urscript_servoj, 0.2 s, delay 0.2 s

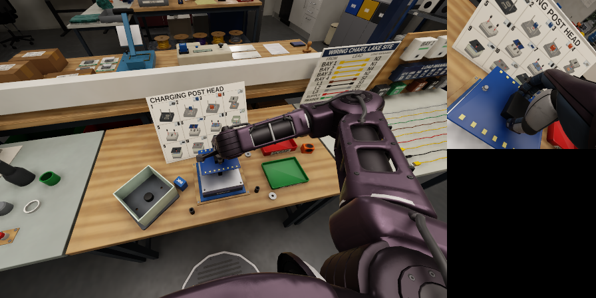R joints 88 39 -109 124 39 -75 97, 466 -76 167, 0 2 -100, 100 0 0, 35, tips 12 14 105, 20 62 105, 5 62 105, -8 36 47, -19 35 42. Torso joints 728. Base. Head -13 52. Camera 125 -19 643, 61 -14 -78, -22 -98 0
servoj([1.5342, 0.6875, -1.8961, 2.1631, 0.6751, -1.3100, 1.7002])
rq_move(144)
set_thumb([0.012, 0.014, 0.105])
set_index([0.020, 0.062, 0.105])
set_middle([0.005, 0.062, 0.105])
set_ring([-0.008, 0.036, 0.047])
set_little([-0.019, 0.035, 0.042])
set_torso([0.728])
set_base([0.000, 0.000, 0.0000])
set_head([-0.2209, 0.8990])

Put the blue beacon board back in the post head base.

servoj([1.5252, 0.6552, -1.9928, 2.1236, 0.6032, -1.2515, 1.7703])
rq_move(190)
set_thumb([0.014, 0.031, 0.101])
set_index([0.019, 0.054, 0.104])
set_middle([0.005, 0.055, 0.103])
set_little([-0.018, 0.035, 0.042])
set_torso([0.726])
